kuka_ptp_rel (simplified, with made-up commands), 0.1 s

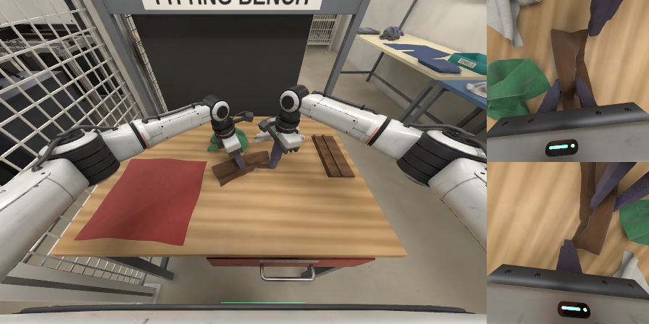R joints 76 22 -80 69 81 -88 -64, 551 -114 897, -3 9 -100, 94 34 0, 0. L joints 75 13 -82 62 81 -73 -23, 581 13 878, 9 -25 -96, -94 -33 0, 38. Torso joints 401. Base. Head 0 49. Camera 148 0 1368, 66 0 -75, 0 -100 0

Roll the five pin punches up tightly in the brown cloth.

L: PTP_REL {A1 -0.03, A2 0.04, A3 0.00, A4 0.07, A5 -0.01, A6 0.03, A7 0.02}
L: GRIP(48.4)
